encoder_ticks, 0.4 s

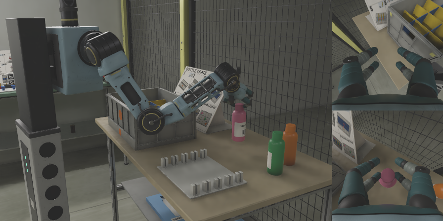R joints 19 16 23 99 44 -83 51, 590 -357 203, 72 33 -60, 42 -91 0, 30, tips 19 -23 131, 19 23 131, -19 23 130, -19 -22 130. L joints 79 108 -97 107 -41 45 -165, 422 420 204, 54 -54 -64, -70 -71 0, 40, tips 19 28 131, 19 -28 131, -19 -28 131, -19 28 131. Torso joints 692. Base. Camera -385 -1209 525, 56 78 -27, 81 -59 -2
2268,2225,2312,3173,2546,1106,2625,30,19,-23,131,19,23,131,-19,23,130,-19,-22,130,2947,3278,939,3267,1582,2557,174,40,19,28,131,19,-28,131,-19,-28,131,-19,28,131,692,0,0,2048

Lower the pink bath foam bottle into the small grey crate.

2392,2257,2265,3245,2542,963,2759,29,19,-23,131,19,23,131,-19,11,126,-19,-10,126,2947,3278,939,3266,1582,2557,173,40,19,29,130,19,-28,131,-19,-28,130,-19,28,131,692,0,0,2048
